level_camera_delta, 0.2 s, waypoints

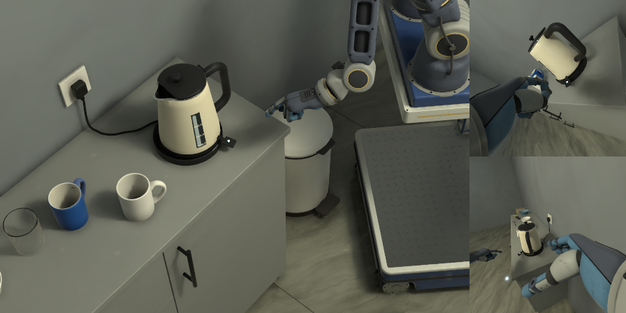R 83 1235 1607, 7 58 -81, -100 2 -7, 81, tips 13 -10 103, 18 89 104, 3 90 105, -11 90 102. L 50 1433 1239, -29 96 -3, 95 29 9, 0, tips 28 -66 79, 24 -92 102, 4 -34 54, -8 -32 49. Camera 1561, -5 78 62, 100 6 0

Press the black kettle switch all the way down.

R500500500500500500500 L501499500501499500500t500500501i500501500m500500500r500501501
